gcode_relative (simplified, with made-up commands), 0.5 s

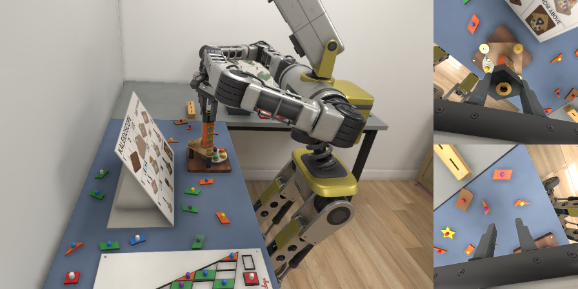R 339 -396 152, 0 0 -100, -94 34 0, 34. L 354 -144 201, 1 0 -100, 52 -86 0, 48. Base. Camera 489 899 675, -15 -86 -49, -99 12 9

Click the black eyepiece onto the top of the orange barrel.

T2 G91 G1 X-1.4 Y-0.4 Z0.1 A0.4 B-0.3 C-2.0 S38.0
